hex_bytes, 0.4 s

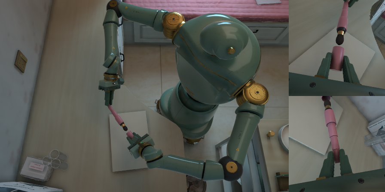R -162 1067 411, -10 62 -78, -56 -68 -47, 13. L -41 1083 240, -48 67 57, 80 5 60, 26. Base. Camera 1938, 2 92 39, 100 -2 0

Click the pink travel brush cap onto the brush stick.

8027F47F2800800800FFF8048028047FE801800FF9800800800
